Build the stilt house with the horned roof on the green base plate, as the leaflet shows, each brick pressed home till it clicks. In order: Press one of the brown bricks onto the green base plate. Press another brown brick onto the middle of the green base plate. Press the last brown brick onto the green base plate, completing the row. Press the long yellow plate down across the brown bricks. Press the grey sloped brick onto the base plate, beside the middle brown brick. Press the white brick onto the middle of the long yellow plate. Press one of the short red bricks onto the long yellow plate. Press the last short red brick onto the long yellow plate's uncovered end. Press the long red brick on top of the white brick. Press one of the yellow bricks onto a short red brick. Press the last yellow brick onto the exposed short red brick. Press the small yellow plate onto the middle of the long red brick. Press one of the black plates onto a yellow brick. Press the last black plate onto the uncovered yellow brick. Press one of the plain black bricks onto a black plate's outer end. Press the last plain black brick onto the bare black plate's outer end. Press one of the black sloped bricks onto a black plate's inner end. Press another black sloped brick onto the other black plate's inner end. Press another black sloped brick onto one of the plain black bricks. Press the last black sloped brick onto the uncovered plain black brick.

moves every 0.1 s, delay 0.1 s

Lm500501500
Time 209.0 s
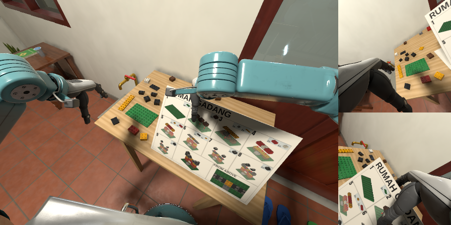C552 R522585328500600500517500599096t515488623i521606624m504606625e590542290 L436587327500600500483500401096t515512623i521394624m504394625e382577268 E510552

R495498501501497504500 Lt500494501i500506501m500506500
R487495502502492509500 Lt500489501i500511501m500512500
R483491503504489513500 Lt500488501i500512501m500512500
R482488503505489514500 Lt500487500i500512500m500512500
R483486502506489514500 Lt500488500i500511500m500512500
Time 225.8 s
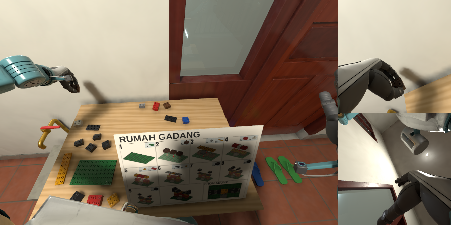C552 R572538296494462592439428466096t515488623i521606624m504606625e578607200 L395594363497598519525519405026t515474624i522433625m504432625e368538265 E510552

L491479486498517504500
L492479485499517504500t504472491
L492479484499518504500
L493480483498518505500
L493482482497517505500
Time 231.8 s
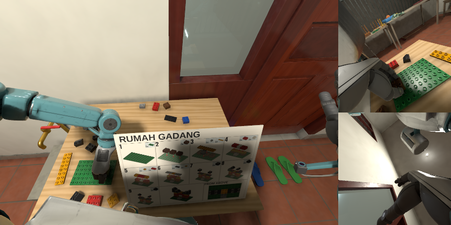C552 R572538296494462592439428466096t515488623i521606624m504606625e578607200 L435637289476597500499500600026t515473624i520433625m504432625e395550300 E510552

hold
hold
L500501500500499500500
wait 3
L500501500
L500504500
L500507500
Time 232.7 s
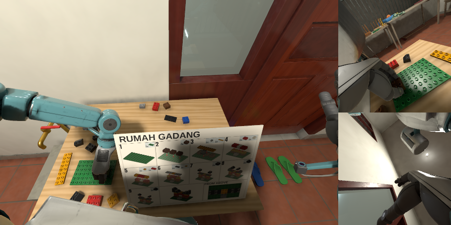C552 R572538296494462592439428466096t515488623i521606624m504606625e578607200 L435637289476597500498500600026t515473624i520433625m504432625e395551300 E510552

L500508500
L499508500
hold
L499505500
L499506500
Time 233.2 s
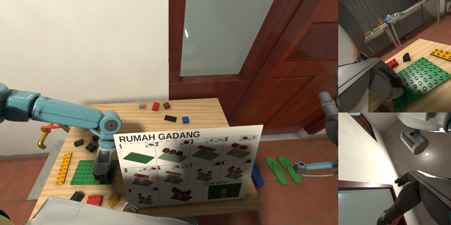C552 R572538296494462592439428466096t515488623i521606624m504606625e577607200 L435639289476597500498500600026t515473624i520433625m505432625e395551301 E510552

hold
L499506500
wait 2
L499499500t502486496i500510497m500503499
L499498500t499500500i500501500m500501500
Lt500501500i500499500m500499500
L500499499t500501500i500498500m500498500
Lt500501500i500498500m500497500
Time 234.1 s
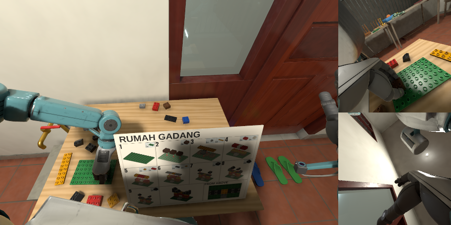C552 R572538296494462592439428466096t515488623i521606624m504606625e578607200 L435638289476597500498500600029t515476624i521432625m505431625e395551300 E510552

L500497500t500502500i500498500m500497500
L501486501500497499500t500508500i500492500m500492500
L502475503501493499500t500503500i500497500m500498500
L504471507503489499500t500507500i500493500m500494500
L508472513504485498500t500506500i500494500m500495500
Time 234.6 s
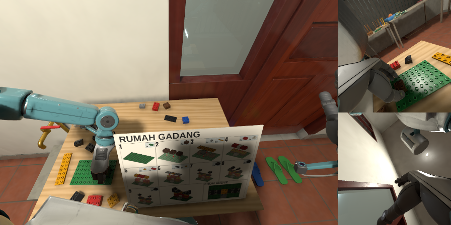C552 R572538296494462592439428466096t515488623i521606624m504606625e578607200 L436632289477597500494499600041t515481624i521425625m504424625e392548299 E510552

L512475518503483498500
L515479522503483498500
L516483524503483498500e501490502
L517485525504483498500
L518488526504483498500
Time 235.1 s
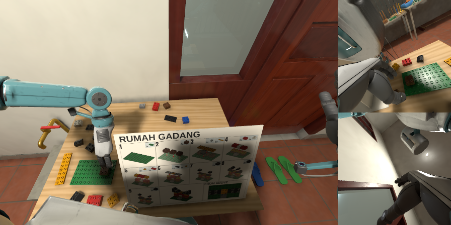C552 R572538296494462592439428466096t515488623i521606624m504606625e578607200 L443619300480598499462493592052t515487624i521420625m504420625e389542297 E510552

L518490527503483498500
L519491527503483498500
L519492527503483498500
L519493527503483498500
L518495528503483498500e508496507
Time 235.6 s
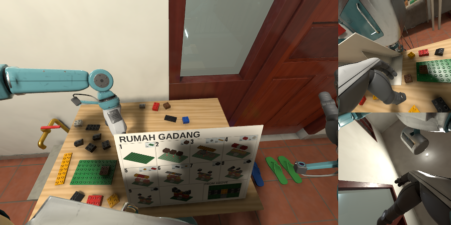C552 R572538296494462592439428466096t515488623i521606624m504606625e577607200 L453614315484599499434490575052t515487624i521420625m504420625e393541300 E510552

L519496528503483498500
L519496528503483498500
L519497527503483498500
L519498528503483498500
L519498528503483498500
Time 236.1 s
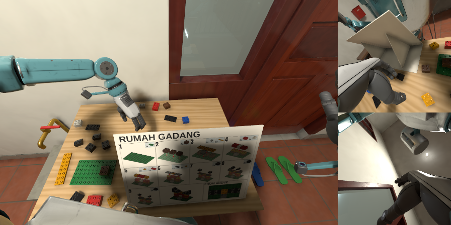C552 R572538296494462592439428466096t515488623i521606624m504606625e578607200 L462612328487599499416489553052t515487624i521420625m504420625e397540303 E510552

L519498528502483498500e513499508
L519499528502483497500e513498508
L519500528503483497500
L519501528502483498500
L519502528502483498500
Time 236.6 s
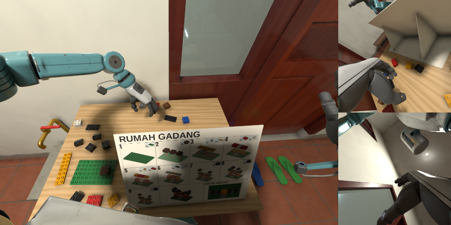C552 R572538296494462592439428466096t515488623i521606624m504606625e578607200 L473611343491600500403491523052t515487624i521420625m504420625e404540307 E510552

L519502528502483498500
L519503528502483498500
L519504528501483498500
L519505527501483498500e521500507
L519505527502483498500
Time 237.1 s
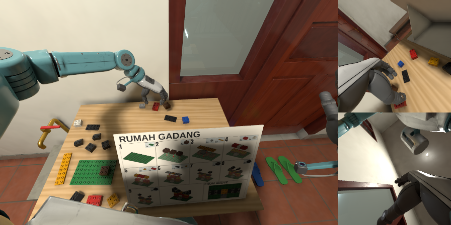C552 R572538296494462592439428466096t515488623i521606624m504606625e578607200 L483613358495600499401494492052t515487624i521420625m504420625e413542312 E510552

L518506527502483498500
L518510527501482498500
L518512526501482498500
L515517522501483498500
L511520517501485498500
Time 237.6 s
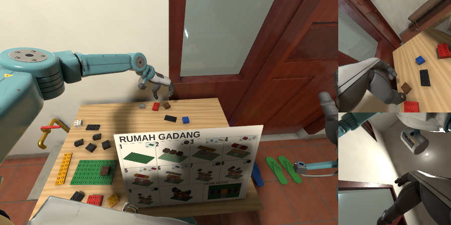C552 R572538296494462592439428466096t515488623i521606624m504606625e577607200 L494618374499600499410499457052t515487624i521420625m504420625e429546315 E510552

L506514510501491499500
L503505504
L500500501
hold
L500502500
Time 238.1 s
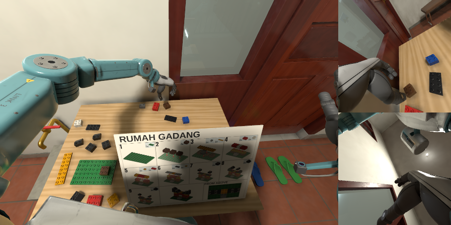C552 R572538296494462592439428466096t515488623i521606624m504606625e577607200 L497623377500600500415500448052t515487624i521420625m504420625e432549316 E510552

L500514500
L500527500500502500500e510519498
L500534500e514524496
L500533500500502500500
L500528499
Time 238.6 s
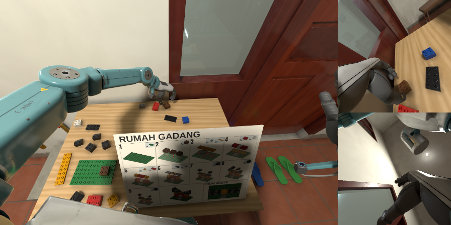C552 R572538296494462592439428466096t515488623i521606624m504606625e578607200 L497634377500600500414500449052t515487624i521420625m504420625e436555314 E510552

L500523500
L500514501
L500508500
hold
hold
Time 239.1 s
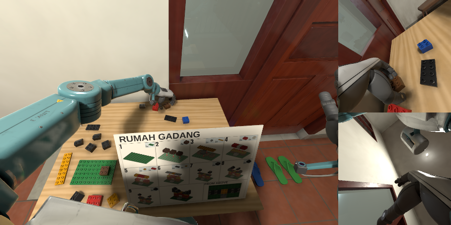C552 R572538296494462592439428466096t515488623i521606624m504606625e578607200 L497642378500600500413500450052t515487624i521420625m504420625e442564312 E510552

Lt501500500i501500500
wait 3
L500498499t500497500i500503500m500502500
L500494499t500492500i500508500m500507500
L500494500t500488500i500512500m500512500
Lt500489500i500512500m500512500
Lt500498500i500502500m499500500
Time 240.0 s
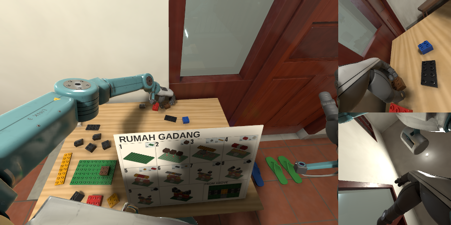C552 R572538296494462592439428466096t515488623i521606624m504606625e578607200 L497640377500600500413500450039t515480624i521427625m504426625e441562312 E510552

Lt501491498i499506498m500502499
Lt501484496i499510497m500504498
Lt501482495i499512497m500506498
Li500512497m500506499
Lt502483496
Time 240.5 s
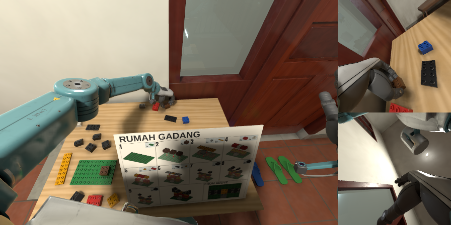C552 R572538296494462592439428466096t515488623i521606624m504606625e578607200 L496640377500600500413500450027t515474624i521432625m504431624e441562312 E510552

Li500513497
hold
L500497500t502480494i499514496m500507498
L500485499500504500500t503475491i499517494m500508497
L498471498500508500500t503474491
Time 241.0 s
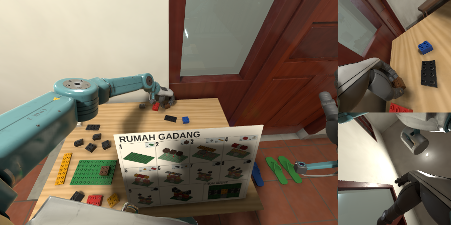C552 R572538296494462592439428466096t515488623i521606624m504606625e578607200 L497640377500600500413500450027t515474624i521433625m504432625e440562313 E510552

L494462493500513500500t503473491i499519494m500510497e477475506
L489460486500517500500e471474504
L483464480500519500500e467478500
L479468475500520500500
L476474471499521500500
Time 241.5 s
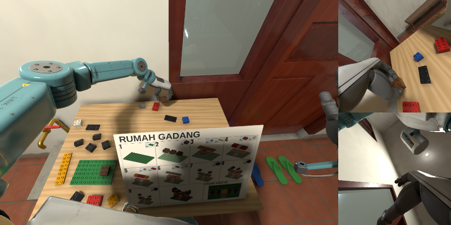C552 R572538296494462592439428466096t515488623i521606624m504606625e577607200 L491620371500600501403500476026t515474624i520433625m503433625e423549314 E510552

L474478469499520500500
L473482467499520500500
L472485466499520500500e469491489
L471488466499520500500e471492488
L471491465499520500500e472495486
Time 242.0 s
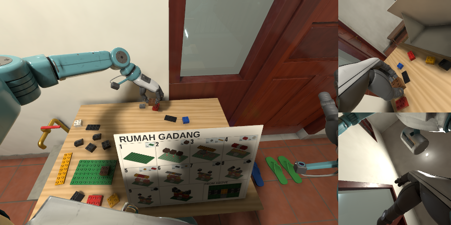C552 R572538296494462592439428466096t515488623i521606624m504606625e578607200 L477610354500600501401500513026t515474624i520433625m503433625e406544308 E510552

L471493464499520500500e474496485
L470495464499520500500e476497485
L470497465499520500500e477498484
L471498465499521500500e479498484
L471500464499521500500t502473490m501509497
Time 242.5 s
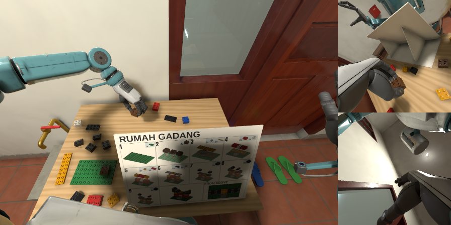C552 R572538296494462592439428466096t515488623i521606624m504606625e578607200 L463607337500600501410500544026t515474624i520433625m503433625e395543301 E510552

L470502464500520500500
L470504465500520501500
L470505465499520501500
L471507465499520500500
L471509465499520500500
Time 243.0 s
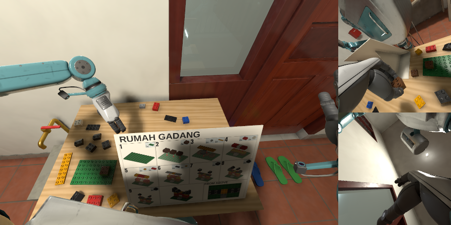C552 R572538296494462592439428466096t515488623i521606624m504606625e577607200 L447608318500600501432499574026t515473624i520433625m504432625e384543292 E510552

L471510466499520501500e486497483
L472513466499519501500
L473516468500519500500
L474520468500520500500
L476525471500520500500
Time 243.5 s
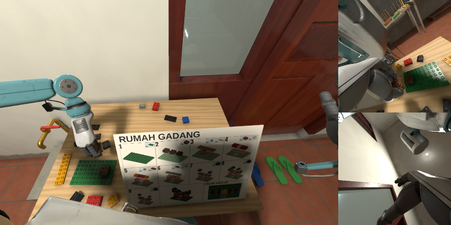C552 R572538296494462592439428466096t515488623i521606624m504606625e578607200 L430615298501600501466499594026t515473624i520433625m504432625e375543279 E510552

L479530475499519501500
L486533483499517501500
L492532490500514500500
L497520496500508500500
L499507499t501473491i500519494
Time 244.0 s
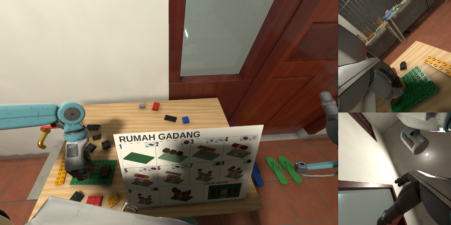C552 R572538296494462592439428466096t515488623i521606624m504606625e578607200 L423630289501600500495500600026t515473624i520433625m504432625e375547279 E510552

hold
L500500500
hold
L501504500
L502509501500501500500
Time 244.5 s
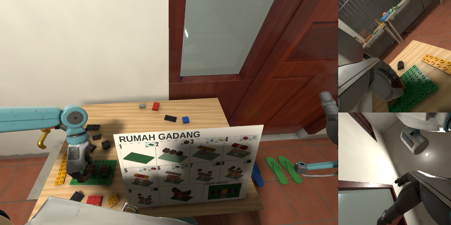C552 R572538296494462592439428466096t515488623i521606624m504606625e578607200 L422632288500600500497500600026t514474624i521434625m504432625e376548280 E510552

L501511501
L500511500
L500508500
L500505500
hold
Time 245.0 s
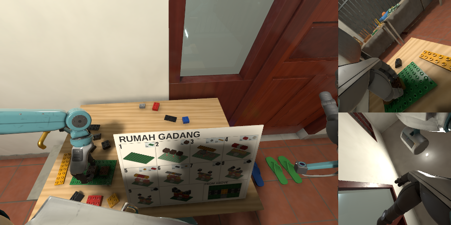C552 R572538296494462592439428466096t515488623i521606624m504606625e578607200 L423637289500600500498500600026t514474624i521434625m504432625e378550282 E510552

hold
hold
Lt504472490i499518494m500510496
L500500500
hold
hold
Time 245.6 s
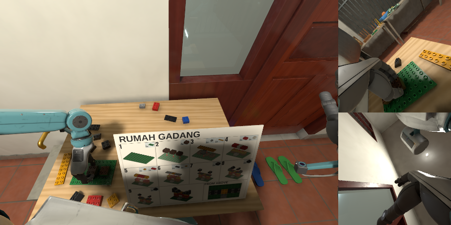C552 R572538296494462592439428466096t515488623i521606624m504606625e578607200 L423637289500600500498500600026t514474624i521434625m504433625e378550282 E510552

L500502500
L500505500
L500506500
L500507500
L500508500
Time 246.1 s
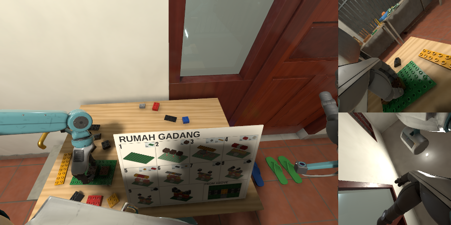C552 R572538296494462592439428466096t515488623i521606624m504606625e578607200 L423638289500600500498500600026t515474624i520434625m504433625e378551282 E510552

hold
hold
L499506500
L499507500
L500507500500499501500
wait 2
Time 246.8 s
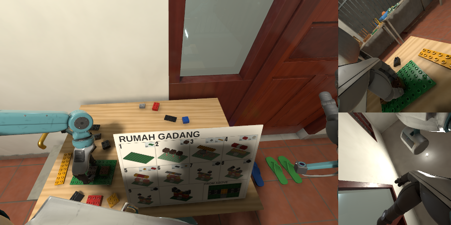C552 R572538296494462592439428466096t515488623i521606624m504606625e577607200 L423639289500600500498500600026t515474624i521434625m504433624e378551283 E510552

L500499500t502479494i500514496m501507498
L499497500t501493499i500505499m500502500
L499498500t500501500i500499500m500500499
Lt500501500m500499500
Lt500501500i500498500m500498500
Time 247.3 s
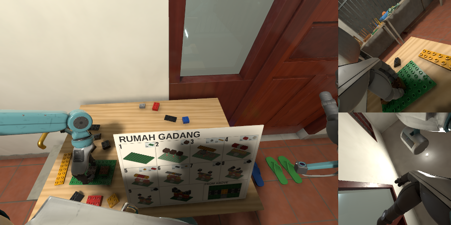C552 R572538296494462592439428466096t515488623i521606624m504606625e578607200 L422638289500600500497500600029t515476624i521432625m504432625e378551282 E510552

L500497500t500501500i500498500m500498500
L501487500500499500500t500505500i500494500m500494500
L503477501500497500500t500508500i500492500m500492500
L512470504500493500500t500506500m500494500
L522468507500490499500
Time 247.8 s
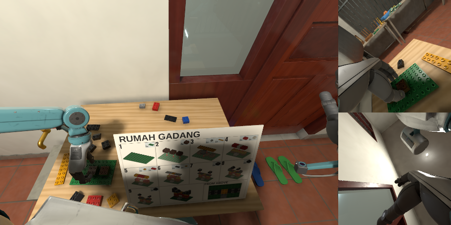C552 R572538296494462592439428466096t515488623i521606624m504606625e578607200 L424631289500600500494500600043t515482624i521425625m504424625e376549281 E510552

L532473511500488499500
L539482513500489500500
L542490514500492500500e521502528
L542496514
L536502512
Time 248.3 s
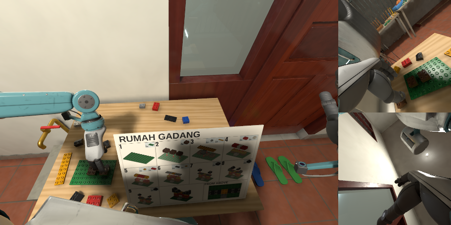C552 R572538296494462592439428466096t515488623i521606624m504606625e578607200 L442620295500600500477500597046t514484624i521423625m504423625e381547288 E510552

L528506509
L516505505
hold
hold
hold
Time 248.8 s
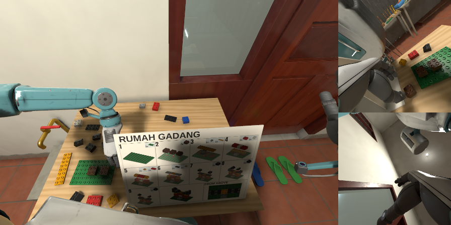C552 R572538296494462592439428466096t515488623i521606624m504606625e578607200 L452622298500600500477500597046t514484624i521423625m504423625e390550297 E510552

L499515500
L499529501
L499535501t501500500
L500533501t501496500i500503500m500502501e508512503
L500526500500500500500i500502500m500500501
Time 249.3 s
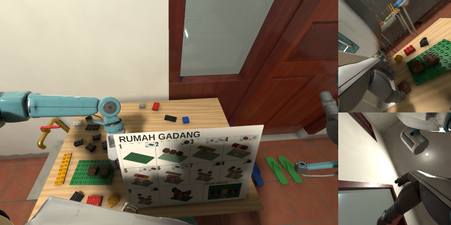C552 R572538296494462592439428466096t515488623i521606624m504606625e578607200 L452634299500600500477500597046t515484624i521423625m504423625e392555297 E510552

L500517500t501490499i500505500m500502500
L500509500t500499500i500501500
Lt500494499i500505499m500504499
Lt499503500i501500500m500502500
Lt499499500i500502500m500502500
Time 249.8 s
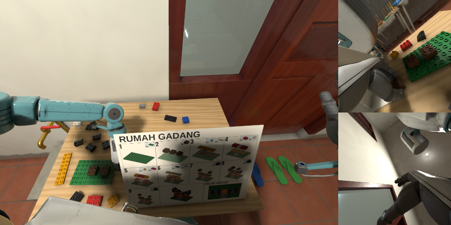C552 R572538296494462592439428466096t515488623i521606624m504606625e578607200 L452640299500600500477500597035t515477624i521428625m504427625e395558298 E510552

Lt500498500i500503500m500504500
Li500504500m500505500
Lt500497500i500504500
Lt500502500i500499500m500504500
Lt500497500i500502500m500501500
Lt501489498i500506499m500502499
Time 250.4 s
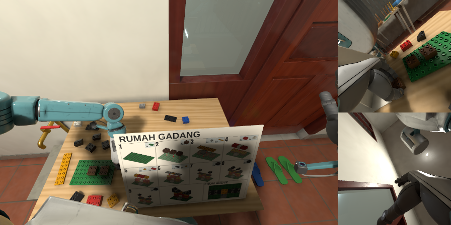C552 R572538296494462592439428466096t515488623i521606624m504606625e578607200 L452640299500600500477500597030t515476624i521431625m504431625e395558298 E510552

Lt501481495i500511497m500504498
Lt501481495i499511497m500505498
Lt501481495i499513496m500507498
Lt502482495
hold
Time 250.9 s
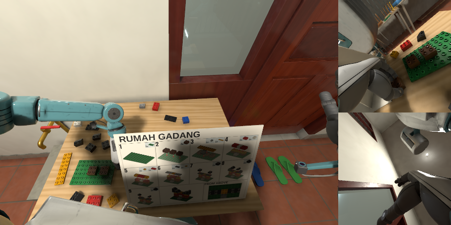C552 R572538296494462592439428466096t515488623i521606624m504606625e578607200 L452640299500600500477500597027t515473624i521432625m504431625e395558298 E510552

hold
L498488499500501500500t502475492i500517495m501509497
L495476499500502500500t503473491i500518495
L483472496500504500500i499518494m501510497
L470474493500505500500
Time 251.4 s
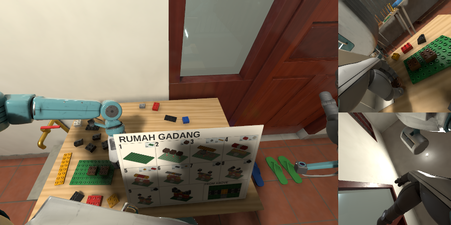C552 R572538296494462592439428466096t515488623i521606624m504606625e578607200 L450634298500600500479500598026t515473624i522433625m504432625e390554296 E510552

L460481490499506500500
L455488489499507500500
L454495489500507500500e476488472
L453499489500506501500e479487473
L454502489500506501500
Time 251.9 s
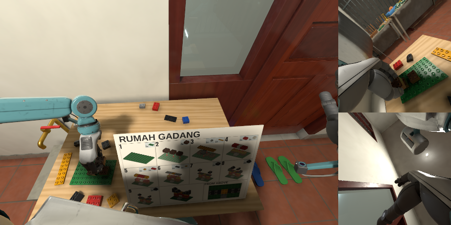C552 R572538296494462592439428466096t515488623i521606624m504606625e578607200 L431626294501600500489500599026t515474624i521433625m504433625e379548284 E510552

L456506490500507500500
L466512492500506500500
L477515494499504501500
L489511497
hold
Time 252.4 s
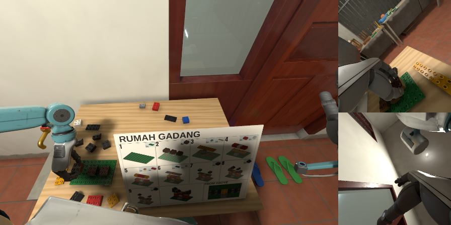C552 R572538296494462592439428466096t515488623i521606624m504606625e578607200 L411631289501600500499500600026t515474624i521433625m504433625e372545273 E510552

Lt503472490m500509497
L500500500
hold
L501504500501501500500
L502509500501502500500
L502511500
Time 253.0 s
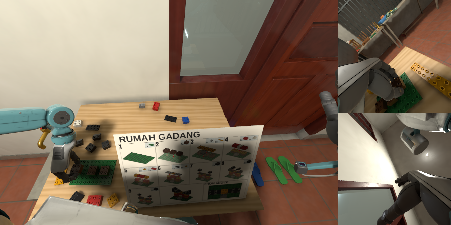C552 R572538296494462592439428466096t515488623i521606624m504606625e578607200 L410633289500600500501500600026t515473624i521433625m504432625e372546274 E510552

L501510500
L500507500
L500505500
hold
hold
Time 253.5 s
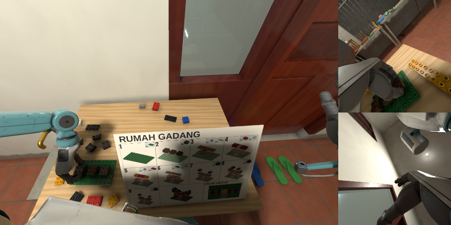C552 R572538296494462592439428466096t515488623i521606624m504606625e578607200 L410637289500600500501500600026t515473624i521433625m504432625e373547275 E510552

hold
L500501500
L500504500
L500507500
L499507500
L499508500
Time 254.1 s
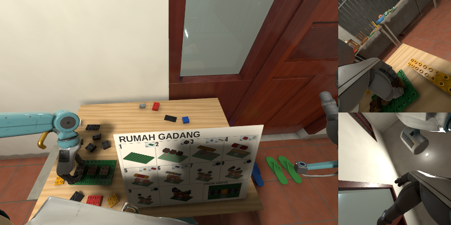C552 R572538296494462592439428466096t515488623i521606624m504606625e578607200 L410638289500600500502500600026t515473624i521433625m504432625e374548276 E510552

hold
L500506500
hold
L499507500
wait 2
L500498500t501486496i500509498m500505499
L500496500t500499500i500501500m500501500
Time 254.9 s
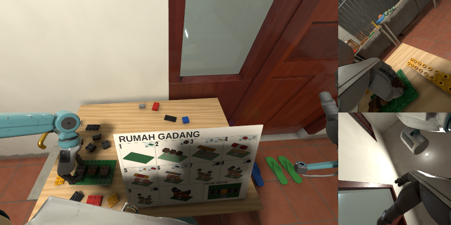C552 R572538296494462592439428466096t515488623i521606624m504606625e578607200 L410638289500600500502500600026t515474624i521433625m504432625e374548276 E510552

Lt500501500i500499500m500499500
Lt500501500i500498500m500498500
Lt500501500i500498500m500498500
L499498500t500502500i500498500m500497500
L499491500t500509500i500492500m500492500
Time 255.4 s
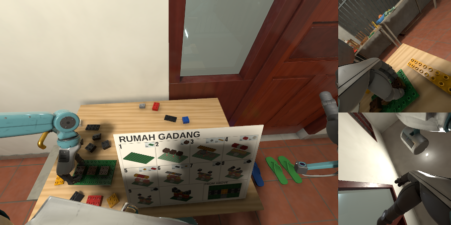C552 R572538296494462592439428466096t515488623i521606624m504606625e578607200 L410638289500600500501500600032t515477624i521430625m504429625e373548275 E510552

L500482500t500508500i500493500m500493500
L501475500t500505500
L500473500
L500482500
L500493500
